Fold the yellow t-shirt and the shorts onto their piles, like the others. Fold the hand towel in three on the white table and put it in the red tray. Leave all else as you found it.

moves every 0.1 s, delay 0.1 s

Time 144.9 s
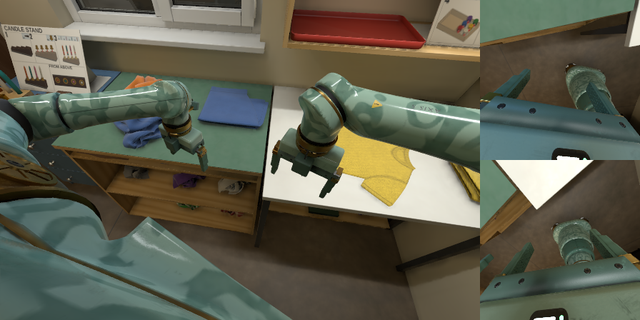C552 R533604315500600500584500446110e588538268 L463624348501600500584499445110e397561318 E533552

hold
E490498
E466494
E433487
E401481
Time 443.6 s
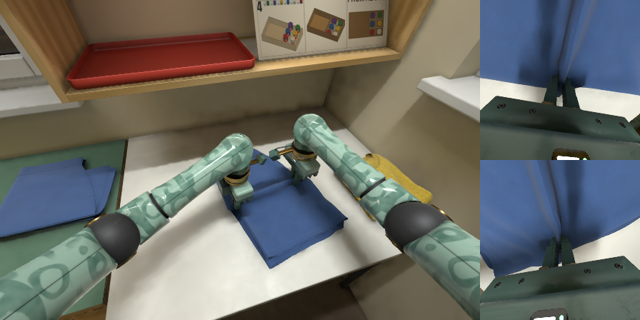C545 R544634355500600500460500592007e576584290 L499634336500600500539500408011e444589289 E500546

R501475501502500501500 L499475501503500502500
R501475501504500501500 L500475501503500502500
R500474501504500502500 L500475501504500502500
R501474501504500502500 L499475500504500502500
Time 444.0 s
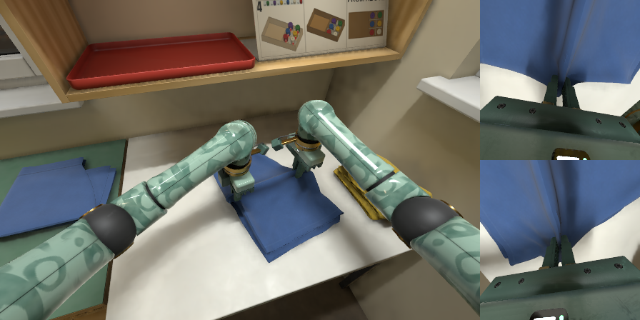C545 R544623356498600504461495592007e580581291 L498623337498600505540506409011e442584293 E500546

R500474501504500502500 L499475500504500502500
R500474501505500502500 L499475501504500502500
R500474502505500502500 L500475501504500502500e493477513
R500475501504500501500 L500475500504500502500e491471516
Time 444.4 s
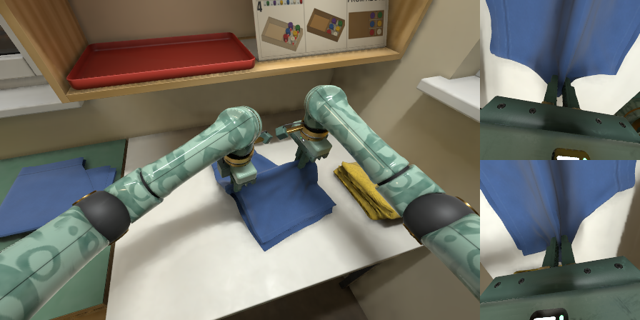C545 R544614357495599510461489591007e583579291 L498613337495599511540512409011e441580295 E500546

R500474501504500501500 L499475500504500502500e491470515
R500475501504499502500 L499475500503500502500
R500474501505500503500 L499474501504500502500
R500474501506500502500 L500474501505501503500
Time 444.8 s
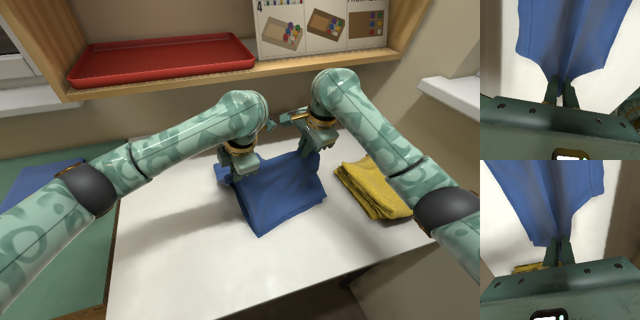C545 R544603357493598516461483590007e586575292 L498603337492598517540519410011e437568301 E500546

R499474501506500502500 L499474501506500503500e496470509
R499475501506500503500 L499475500506500503500
R499474501507500503500 L499474500506500503500
R500474501507500503500e504496500 L499474500506500503500
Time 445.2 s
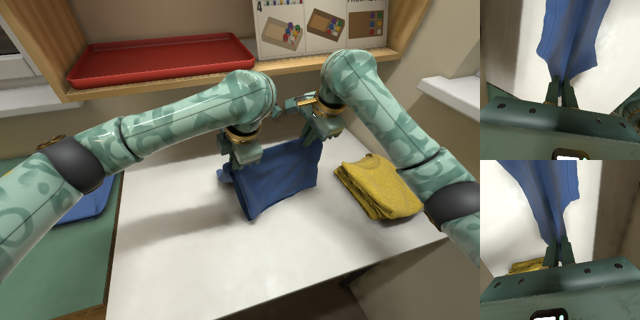C545 R544592358489596524462474589007e589572293 L498592338489596526539528412007e436557305 E500546

R499474500506500503500 L499474500506500502500
R499474500506500503500 L499474500506500503500e500469504
R499474501506500502500 L499474500506500503500e499467503
R499474500507500502500 L499474500506500503500e500471501
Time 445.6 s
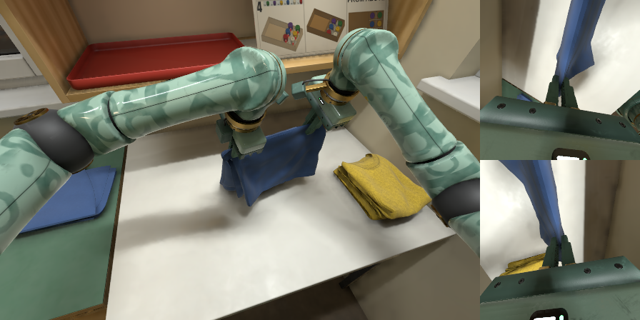C545 R543580358485593534463463585007e591568294 L497580338484592536537539416007e436542307 E500546

R499474500507500503500 L498474500506500503500e501476500
R498474500506500503500 L498474499506500503500e501476499
R498476500505500502500 L499476499505500503500e503479499
R499479500505500502500 L499479500504500502500e501478498
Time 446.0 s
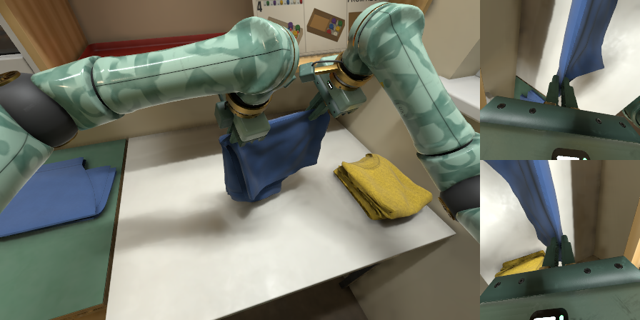C545 R543570359482589542465454581007e592565294 L497570338481588544535548419007e436533307 E500546

R500485499504500502500 L499485500504500501500e500481498
R500489499503500501500 L500488499503500501500e501484498
R499494499 L500493499e502491499
R500497500501500500500 Le500495499
